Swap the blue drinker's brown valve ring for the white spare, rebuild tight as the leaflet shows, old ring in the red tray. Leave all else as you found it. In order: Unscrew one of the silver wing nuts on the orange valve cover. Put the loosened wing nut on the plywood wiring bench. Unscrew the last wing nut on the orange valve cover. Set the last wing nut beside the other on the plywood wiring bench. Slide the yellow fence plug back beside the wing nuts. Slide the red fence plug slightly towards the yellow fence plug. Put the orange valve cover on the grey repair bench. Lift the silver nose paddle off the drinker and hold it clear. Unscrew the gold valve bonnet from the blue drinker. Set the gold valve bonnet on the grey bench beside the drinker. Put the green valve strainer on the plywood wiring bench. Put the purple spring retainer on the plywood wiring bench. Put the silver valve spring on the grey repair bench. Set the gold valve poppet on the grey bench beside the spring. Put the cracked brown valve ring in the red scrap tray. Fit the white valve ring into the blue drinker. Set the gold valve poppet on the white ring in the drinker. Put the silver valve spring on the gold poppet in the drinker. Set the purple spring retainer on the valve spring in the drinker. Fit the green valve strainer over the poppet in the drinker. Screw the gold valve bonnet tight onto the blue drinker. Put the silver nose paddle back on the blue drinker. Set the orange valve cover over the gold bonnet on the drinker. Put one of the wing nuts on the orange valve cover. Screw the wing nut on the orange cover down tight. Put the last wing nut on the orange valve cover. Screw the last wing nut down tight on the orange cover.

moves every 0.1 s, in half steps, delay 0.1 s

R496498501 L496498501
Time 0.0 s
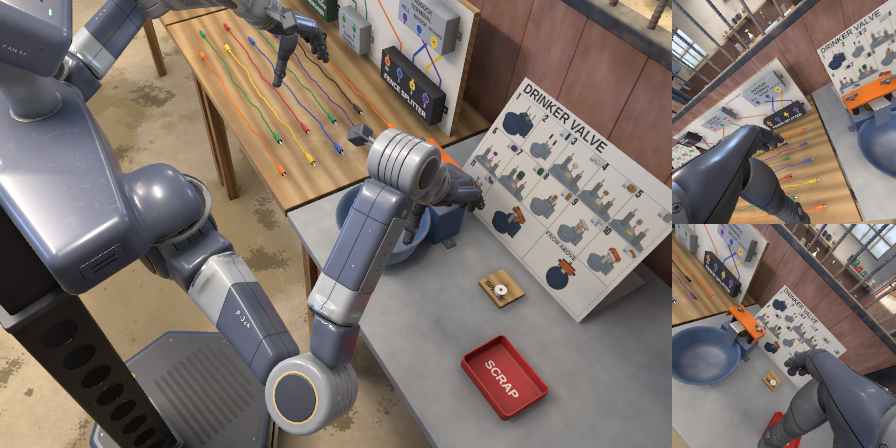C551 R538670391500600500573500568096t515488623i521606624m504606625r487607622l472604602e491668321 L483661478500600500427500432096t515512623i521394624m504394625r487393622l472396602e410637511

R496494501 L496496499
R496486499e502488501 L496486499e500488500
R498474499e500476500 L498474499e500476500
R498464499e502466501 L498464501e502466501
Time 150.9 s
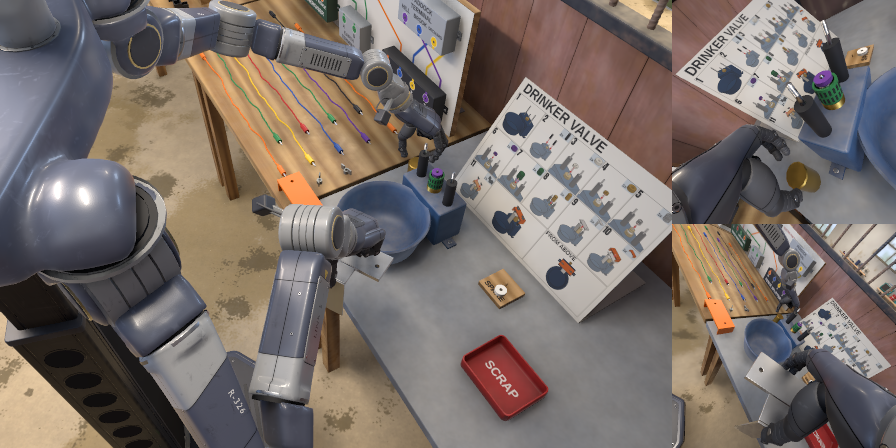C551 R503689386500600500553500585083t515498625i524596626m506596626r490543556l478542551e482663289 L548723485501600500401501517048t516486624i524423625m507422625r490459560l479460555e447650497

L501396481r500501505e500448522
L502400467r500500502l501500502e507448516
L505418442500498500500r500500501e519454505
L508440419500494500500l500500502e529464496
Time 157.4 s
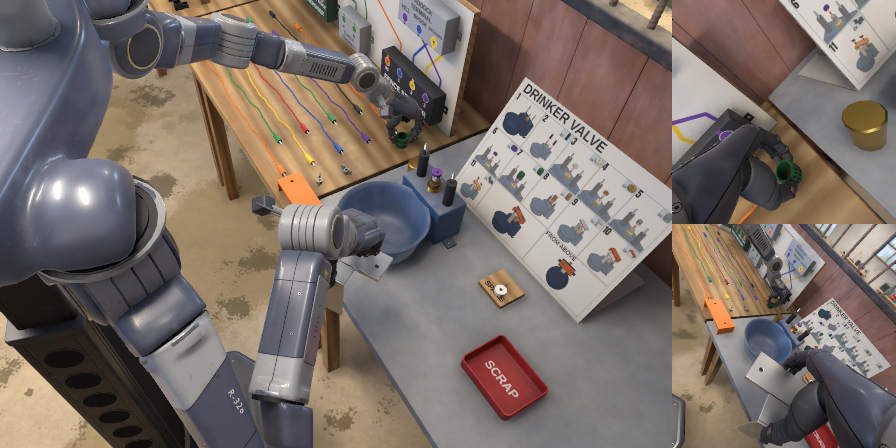C551 R503689386500600500553500585083t516498625i524596626m506596626r490543556l478542551e482663289 L542740516500600500404500473024t514474624i524436625m506434625r490457556l478458551e448656493

hold
hold
L496496499t501493499i499503500m500504499
Lt500497500i500501500m500501500
L498496499t500501500i500499500m500499500
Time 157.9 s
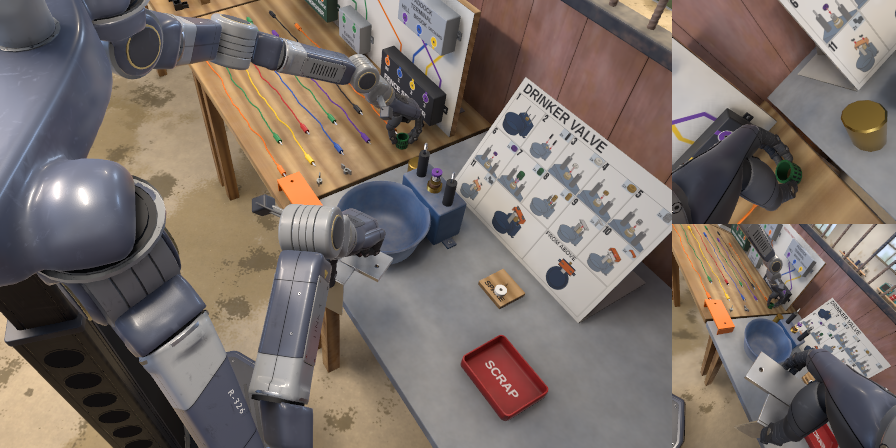C551 R503689386500600500553500585083t516498625i524596626m506596626r490543556l478542551e482663289 L542740516500600500404500474024t514475624i524436625m506434624r490457556l479458551e448656493

L499494497t500502500i500498500m500498500
L499482497t500503500i500497500m500497500
L498466499t500504500i500496500m500496500
L498448499t500504500i500492500m500495500r500502503l500501501e489470524
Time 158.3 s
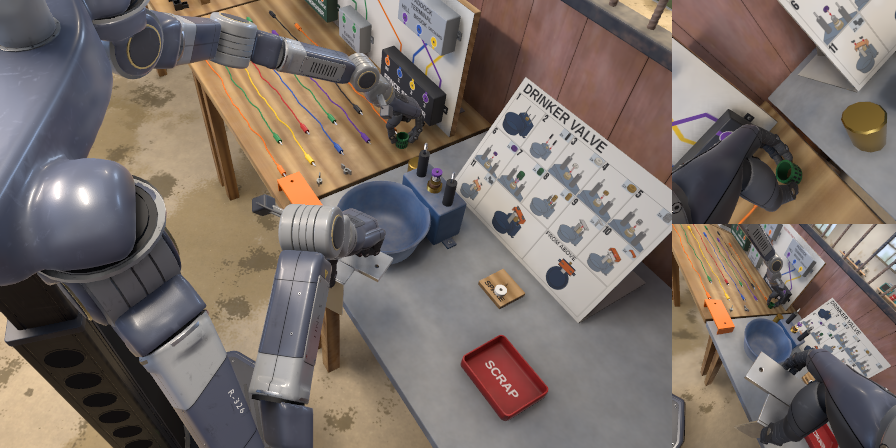C551 R503689386500600500553500585083t516498625i524596626m506596626r490543556l478542551e482663289 L542739516500600500404500473029t514477625i524434626m506432625r490457556l479458551e447656494

L496432499t501503500m500496500r500501503l501502505
L497414497r500502507l500502504
L498404495m500498501l500502506
L500398489r500500503l500501504e490448526
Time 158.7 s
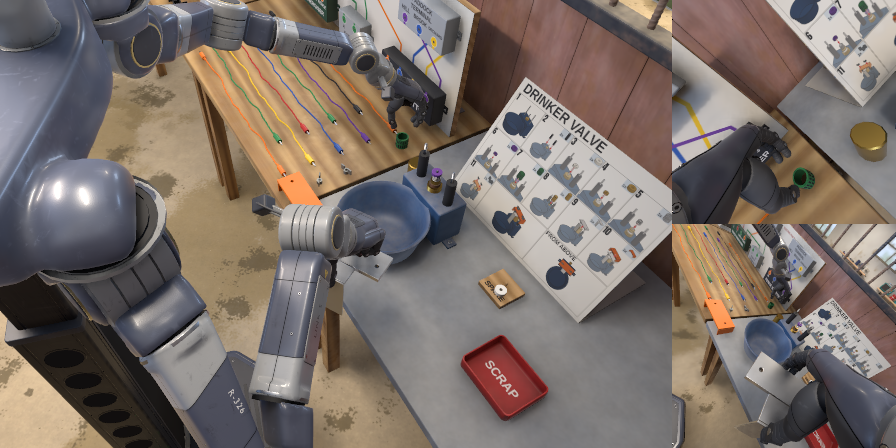C551 R503689386500600500553500585083t515498625i524596626m506596626r490543556l478542551e482663289 L542725516500600500404500473039t515481625i524426626m506427625r490459560l479460554e443648500

L502400479i499500500m500499500r500500502l500501504e493446523
L503408460500504500500r500500502e500452517
L506420440500510500500e505460510
L511438423498518499500e514472503
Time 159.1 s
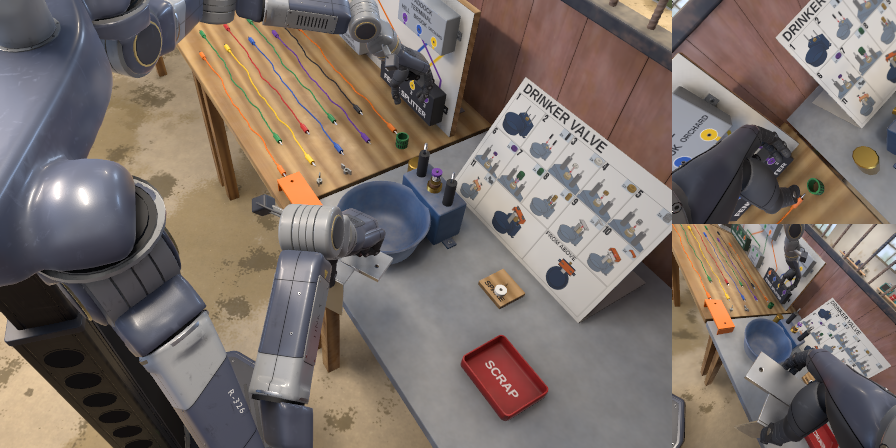C551 R503689386500600500553500585083t515498625i524596626m506596626r490543556l478542551e482663289 L543703511500600501403500475040t515481625i524426626m506426625r490459565l478461559e440637505

L512456408497524501500e516484498
L512474402499526502500e524494492
L514486398500524500500e532496489
L514492398500524500500e536498486
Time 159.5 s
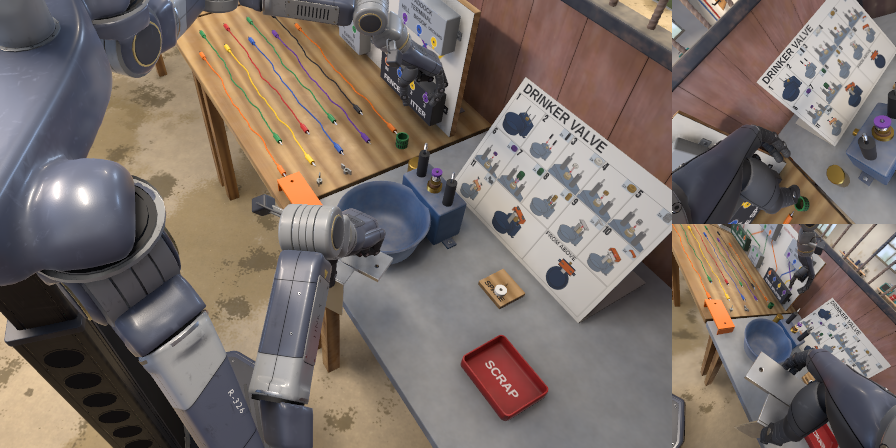C551 R503689386500600500553500585083t515498625i524596626m506596626r490543556l478542551e482663289 L546693492500600500400500491040t515481625i523426626m506426625r490459565l478461560e443633505

L514494398500524500500e539498483
L514494398500522500500e542500480
L513494400498522499500e543500478
Rt500538498 L511494412498520499500e538500478
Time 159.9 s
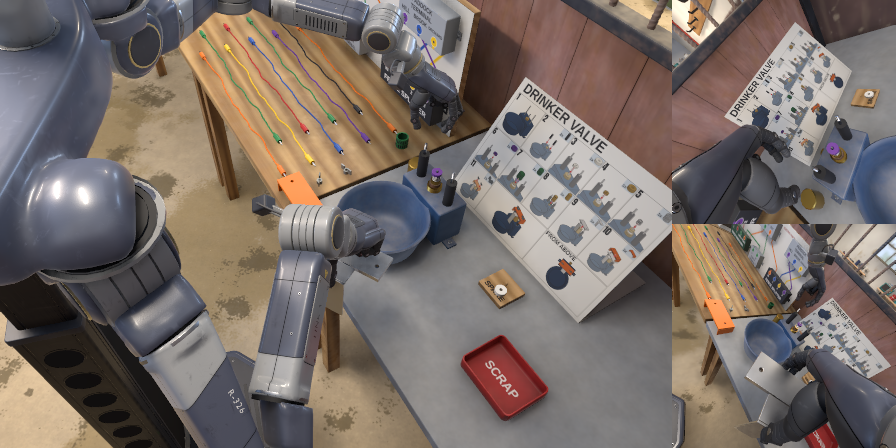C551 R503689386500600500553500585083t515498625i524596626m506596626r490543556l478542551e482663289 L550692470500600500400500508040t515481625i523426626m506426625r490459565l478461560e451632502

L507494428500516500500e533498481
L504496457
hold
hold
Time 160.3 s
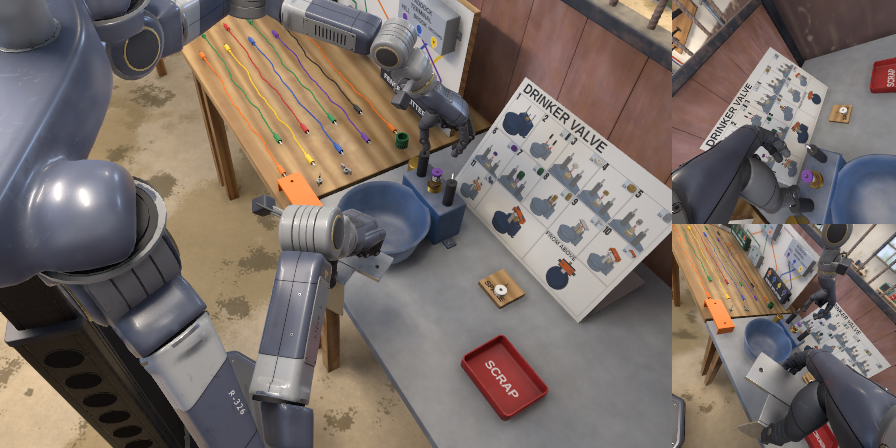C551 R503689385500600500553500585083t515498625i524596626m506596626r490543556l478542551e482664289 L552691455500600500402500520040t515481625i523426626m506426625r490459565l478461560e458631498

hold
hold
hold
Lt500501500i500498500m500501500
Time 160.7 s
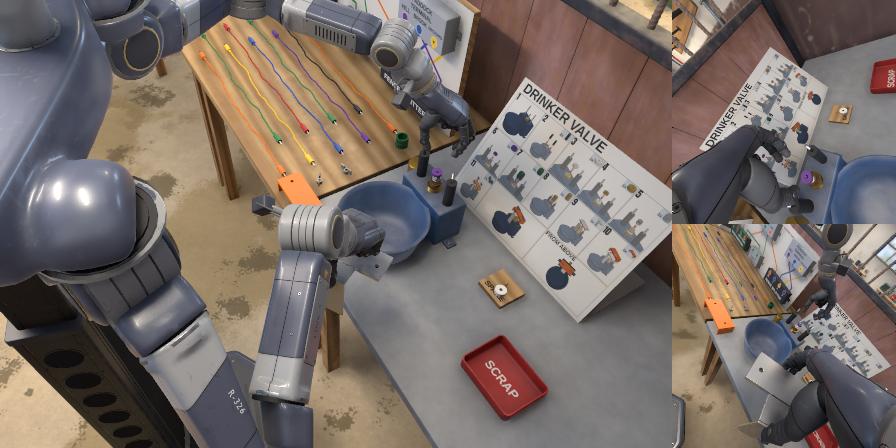C551 R503689386500600500553500585083t515498625i524596626m506596626r490543556l478542551e482663289 L552691455500600500402500519040t515481625i523426626m506426625r490459565l478461560e458631498

Lt500507501i499490502m499509496
Lt500518501i496479501m499522480
Lt500526499i493475499m500529461
Lt500524497i494479496m501520456
Li495488497m501508471
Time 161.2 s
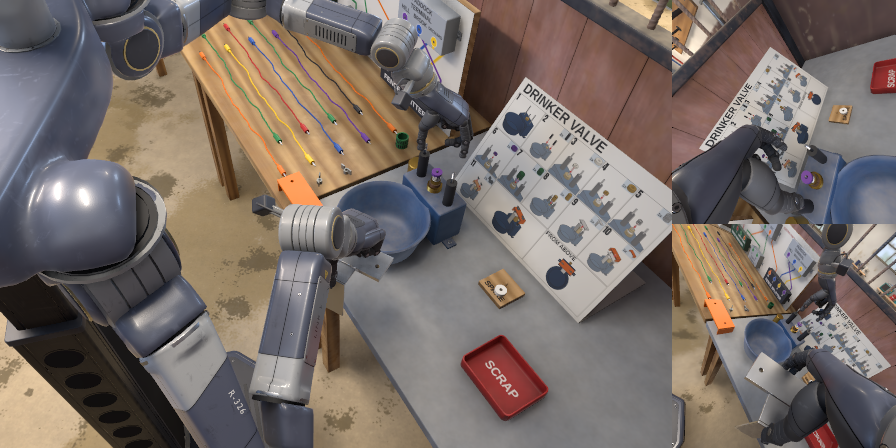C551 R503689385500600500553500585083t515498625i524596626m506596626r490543556l478542551e482663289 L552691455500600500402500519055t515497626i520406627m505448605r490459565l478461560e458632498

hold
Li499497499m500500496
hold
hold
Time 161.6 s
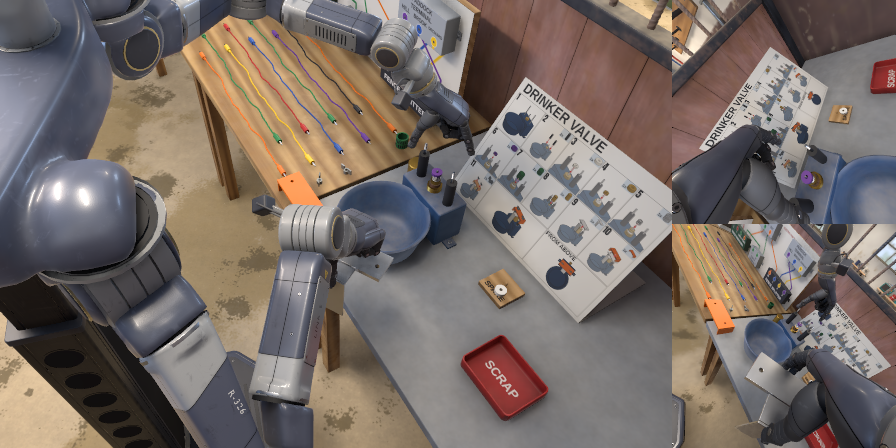C551 R503689385500600500553500585083t515498625i524596626m506596626r490543556l478542551e482663289 L552691455500600500402500519071t515512623i515394624m506456575r490459565l478461560e458632498

L496506499501502498500t500494502i500503501
L496514499t500485501i500511502
L498518499500500500500t500483498i500511502
L498518499t500488496i500513499
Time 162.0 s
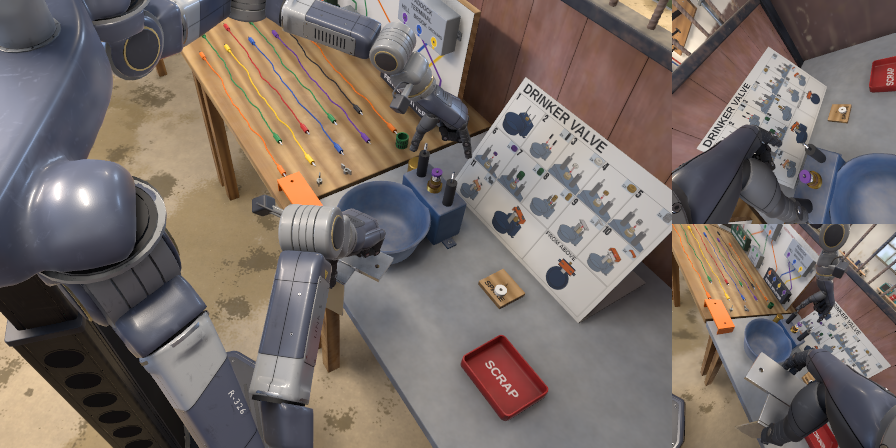C551 R503689385500600500553500585083t515498625i524596626m506596626r490543556l478542551e482664289 L552694455500600500402500520058t515502625i515401625m506456574r490459565l478461560e458633498

L496518499t500491490i500511492
L496518499t501490485i500511488
Rt502538498 L498518499t501489487i501511484
L498518499t501488491i501510489
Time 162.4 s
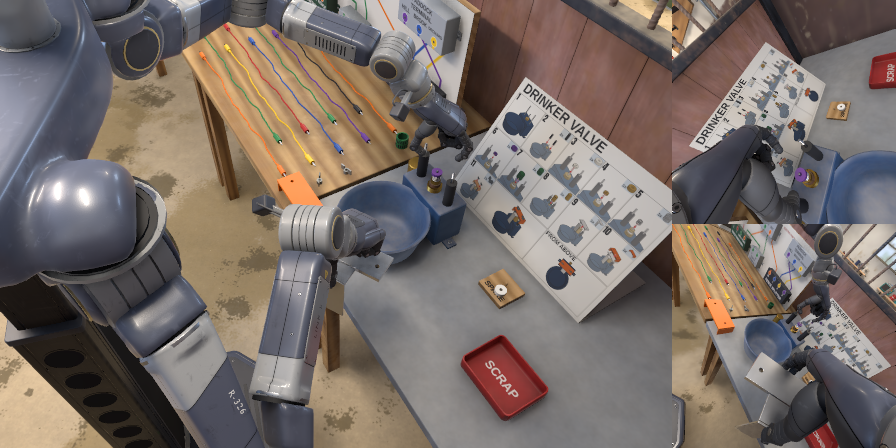C551 R503689385500600500553500585083t515498625i524596626m506596626r490543556l478542551e482663289 L552698455500600500402500520035t516487612i515417616m506456574r490459565l478461560e458635498

L498518499t500493497i501510494
L498516499t501495499i500502499
L496516499t500501500i500501500
L496518499t500500499i500502499m500500499l501499499
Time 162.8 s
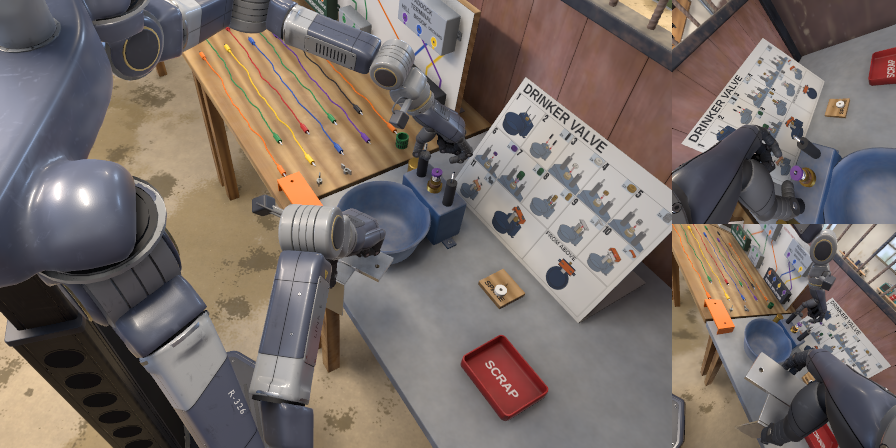C551 R503689385500600500553500585083t515498625i524596626m506596626r490543556l478542551e482663289 L552702455500600500402500520021t516478607i516427608m506456574r490459565l478461560e458638497

L498518499t500501500i500503500m500501500l501500500e504504495
L498516499t500501500i500502500
L498516499t500497500i500504499m500500499r500500499l500500499
L498518499t500499500i500501500m500499500r500501500l500499500
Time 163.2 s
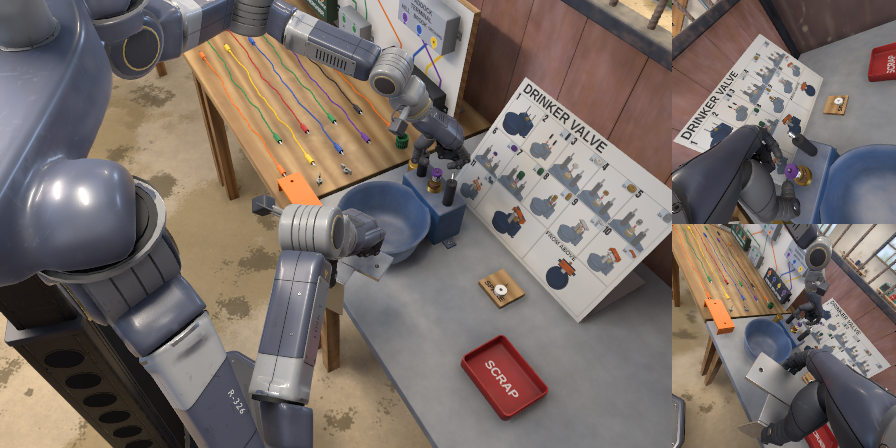C551 R503689385500600500553500585083t515498625i524596626m506596626r490543556l478542551e482663289 L552706455500600500402500520021t516479606i517429608m506457574r490459565l479461559e458639496

L496516499t500496499i500503499m500500499r500500499l500500499
L496514499t501499500i500499500m500500501r500500501l500500501
L497512501i500499500
L498512499t500501501
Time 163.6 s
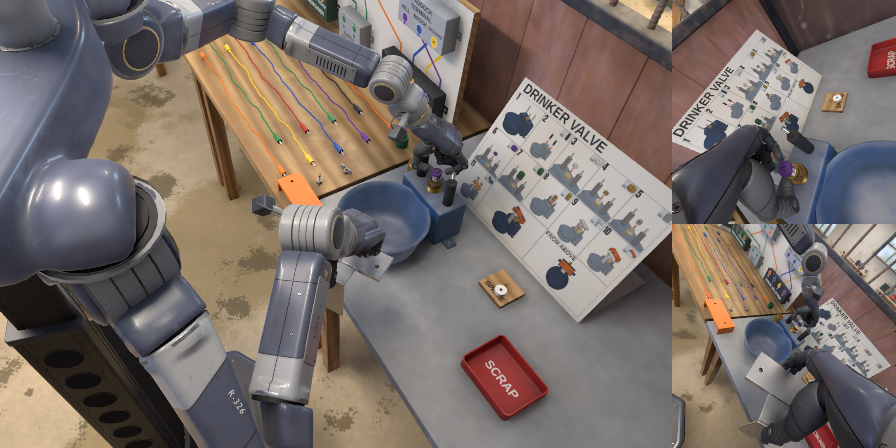C551 R503689385500600500553500585083t515498625i524596626m506596626r490543556l478542551e482663289 L552710455500600500402500520017t517476606i517431607m506456574r490460565l479461559e458641495

L498508499
hold
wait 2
Lt501495500i501505501
hold
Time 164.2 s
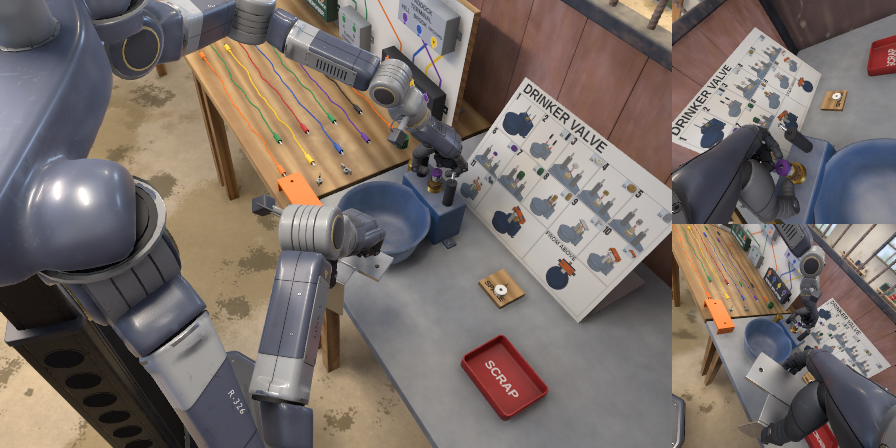C551 R503689385500600500553500585083t515498625i524596626m506596626r490543556l478542551e482663289 L552712455500600500402500520019t517477607i517430607m506456574r490459566l479461560e458642495

Li500505500
Lt500498500i500505500
Lt500499500i500505500
Lt500498500i501505500
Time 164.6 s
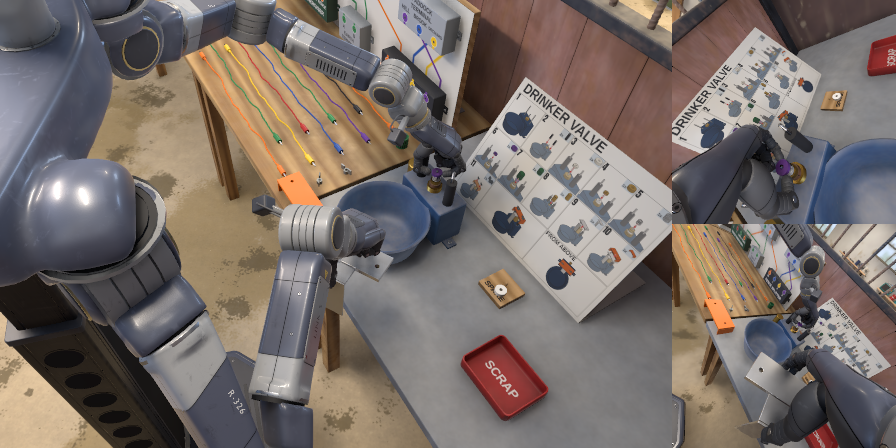C551 R503689385500600500553500585083t515498625i524596626m506596626r490543556l478542551e482663289 L552712455500600500402500520011t518472607i517435608m506456574r490459566l479461560e458642495

Lt500497499i500500499
Rt503539498 Lt500496499
Lt500500499i500503499
Lt500498499i501507498m500500498r500500498l500500498
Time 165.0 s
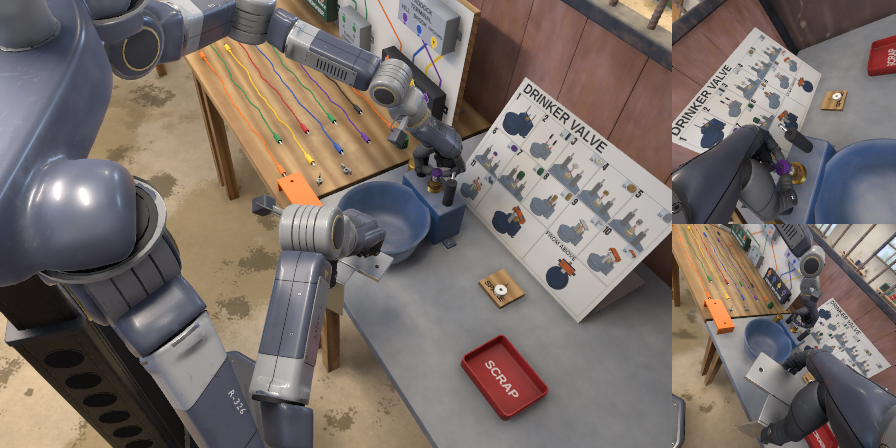C551 R503689385500600500553500585083t516498625i524596626m506596626r490543556l478542551e482663289 L552711455500600500402500520008t517469606i518436608m506456574r490459566l479461560e458642495

Lt501496498i502509497m500500497r500500497
Lm500500497l501500497
L496490499t500495498m500500497r500500497
L496476499t500495498i501507497m500500497r500500497l501499497
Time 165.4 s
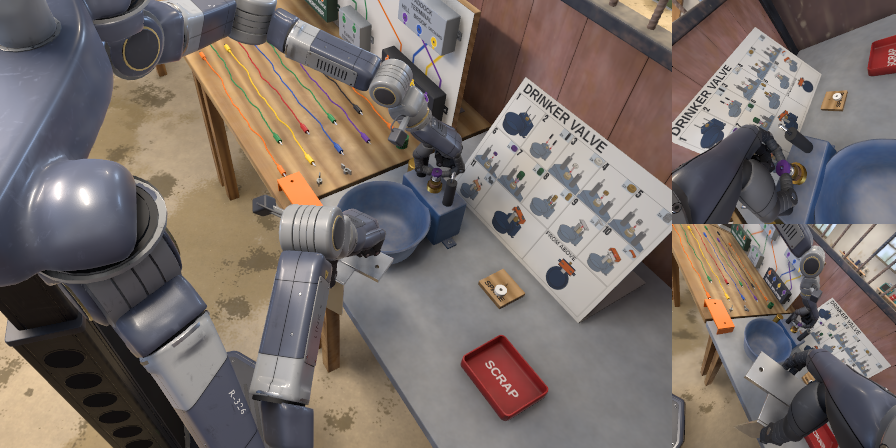C551 R504689385500600500553500585083t516498625i524596626m506596626r490543556l478542551e482663289 L552711455500600500402500520007t518469606i519439608m506456571r490460563l479461557e458642495

L496460499m500500497
L496446500m500500497r500500497l500500498e503470510
L487444516m500500497l500500498e488468519
L472454545m500500497r500499497l500500498e465476529
